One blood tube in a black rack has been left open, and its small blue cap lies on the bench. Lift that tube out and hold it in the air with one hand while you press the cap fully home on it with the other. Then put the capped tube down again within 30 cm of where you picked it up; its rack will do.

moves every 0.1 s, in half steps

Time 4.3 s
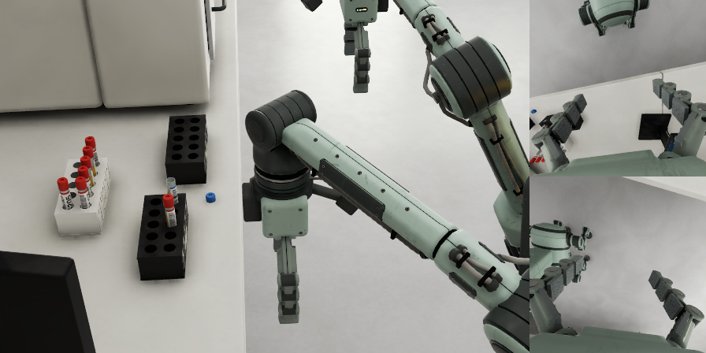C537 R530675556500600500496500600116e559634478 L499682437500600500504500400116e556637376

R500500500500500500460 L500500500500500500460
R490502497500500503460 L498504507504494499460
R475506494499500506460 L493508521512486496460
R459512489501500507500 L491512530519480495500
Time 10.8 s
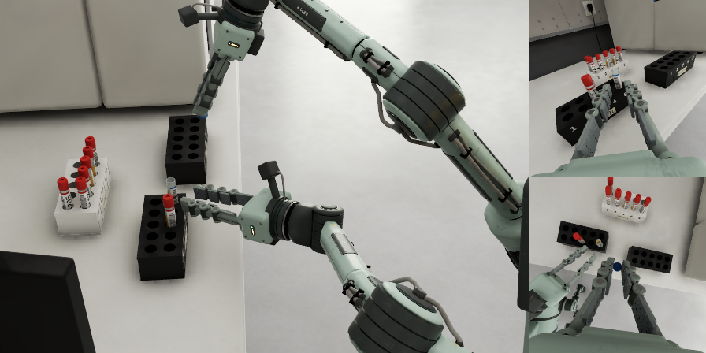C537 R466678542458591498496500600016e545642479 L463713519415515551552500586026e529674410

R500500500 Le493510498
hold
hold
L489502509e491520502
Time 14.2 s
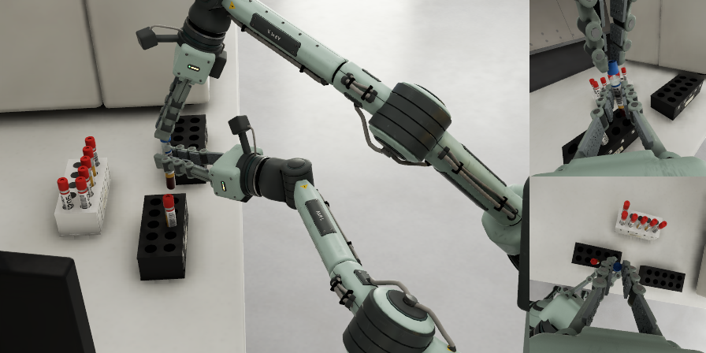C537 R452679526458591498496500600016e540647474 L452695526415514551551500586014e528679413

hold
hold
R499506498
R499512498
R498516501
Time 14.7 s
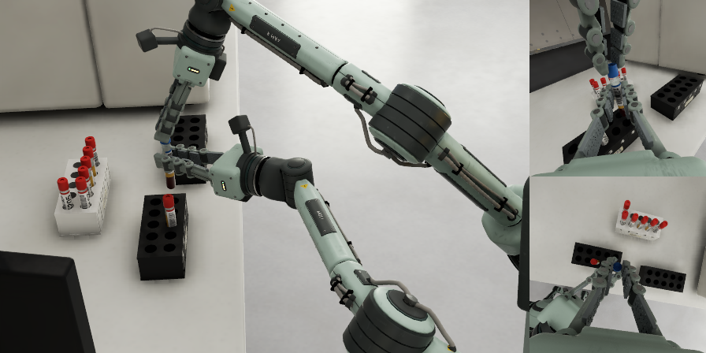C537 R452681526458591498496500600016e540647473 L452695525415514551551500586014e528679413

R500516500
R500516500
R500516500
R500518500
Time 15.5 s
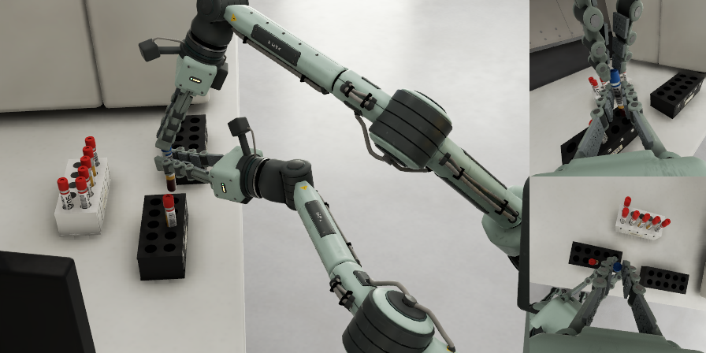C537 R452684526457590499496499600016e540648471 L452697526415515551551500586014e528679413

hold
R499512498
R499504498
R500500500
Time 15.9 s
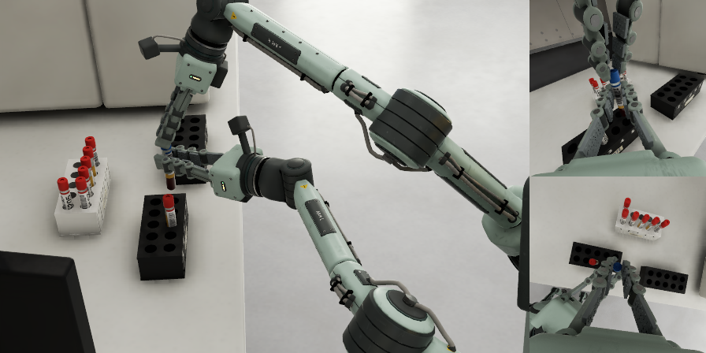C537 R452683526457590499496499600016e540648472 L452695526415515551551500586014e528679413

R500498500
R500500500
R500502500
hold
hold
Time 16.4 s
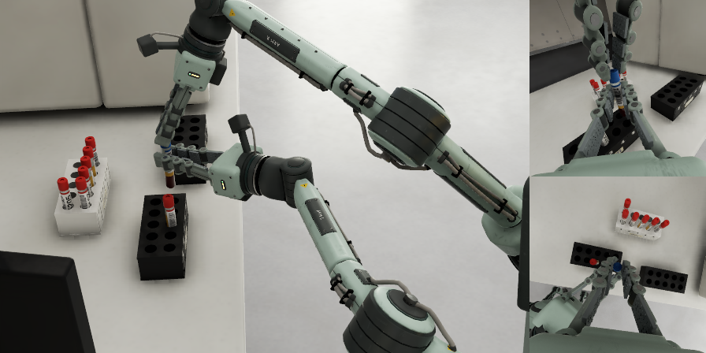C537 R452682526457591498496500600016e539648472 L452695526415514551551500586014e528679413

R500502500500500500516
hold
hold
hold
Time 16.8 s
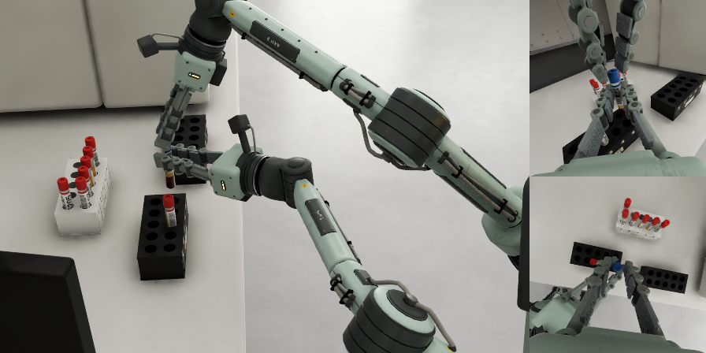C537 R452682526457590498496500600031e540648472 L452695526415514551551500586014e528679413

hold
hold
R504492502 L500508500
R510478503 L500522500
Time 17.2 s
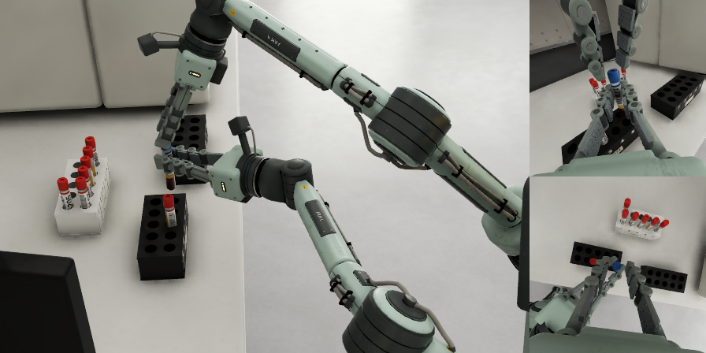C537 R452681526458591498496500600032e540647472 L452696526415514551551500586014e528679413

R526474517 L500530500
R552484543e524476514 L500532500
R568496561e529472518 L500534500
R572500566e528476519 L501534502
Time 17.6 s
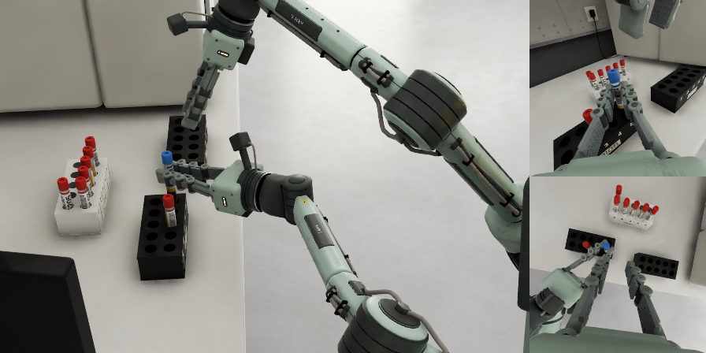C537 R464678536457590498496500600032e544643475 L452704526415514551551500586014e526683413

R560500557e520482520 L500538500
R541500539e512488516 L500546500
R522500521e507492509 L500542500
R509500508 L500530500
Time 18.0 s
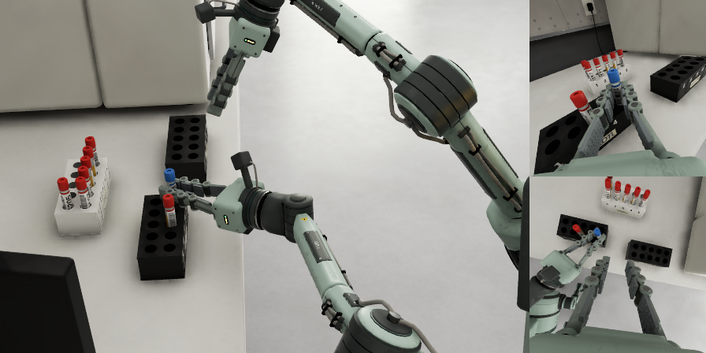C537 R472678544457590498496500600032e548640478 L452713526415514551551500586014e525687413

L500516500
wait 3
L499502498500500500512
hold
hold
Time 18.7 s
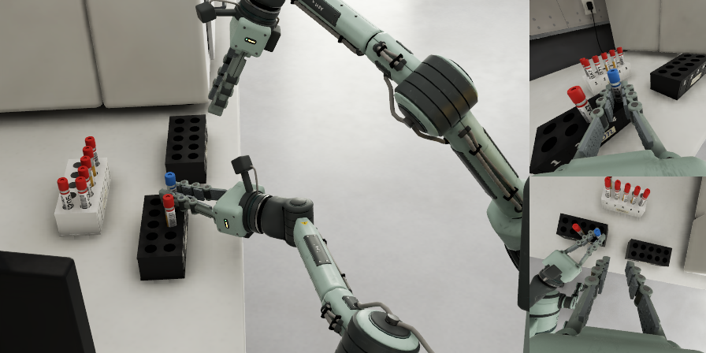C537 R473678544457590498496500600032e548640478 L452714526415514551551500586014e524688414

hold
hold
hold
hold
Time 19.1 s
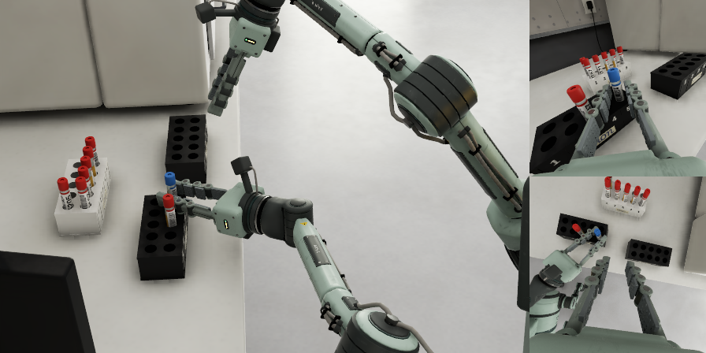C537 R472678544457590498496500600032e548640478 L452714525415514551551500586026e524688413

hold
L508498497
L520498490
L540492476e497472474
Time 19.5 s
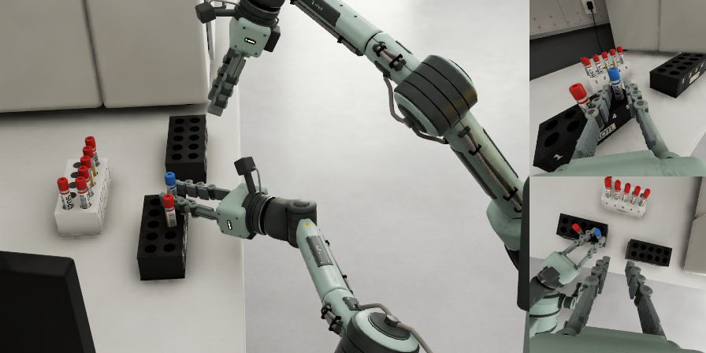C537 R472678544457590498496500600032e548640478 L454714524415514551551500586026e524687412

L563486463e499460460
L573476457e501456456
L573466457
L563464463
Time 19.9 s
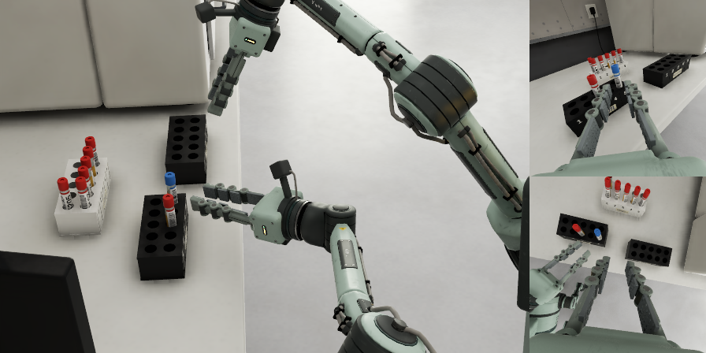C537 R472678544458591498496500600032e548640478 L470709515415514551551500586026e524678402

L543476474
L522486485
hold
L503498500
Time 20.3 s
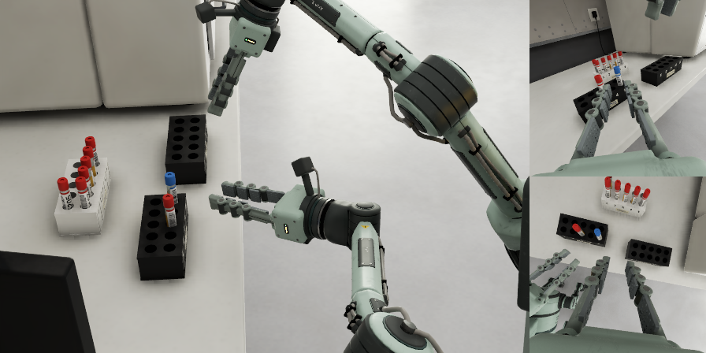C537 R472678544457591498496500600032e548640478 L476705511415514551551500586026e525674398

hold
L500500500
hold
hold
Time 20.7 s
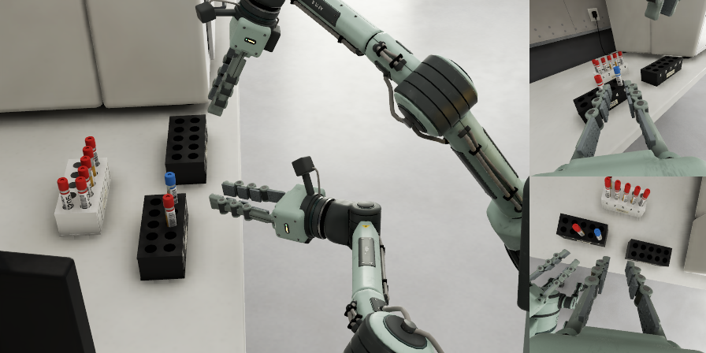C537 R472678544457590498496500600032e548640478 L476705512415514551551500586026e525674398

hold
hold
hold
hold
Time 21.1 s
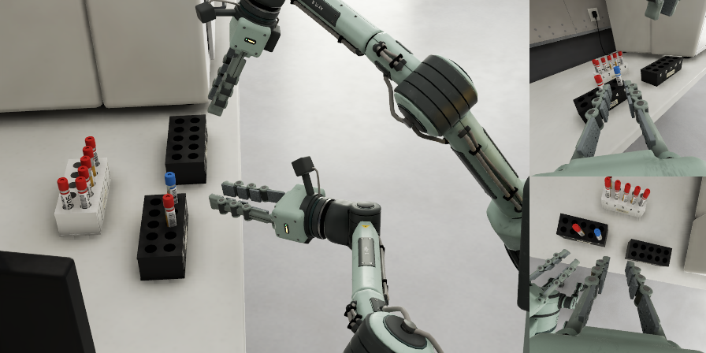C537 R472678544457590498496500600032e548640478 L476705511415514551551500586026e525674398

done
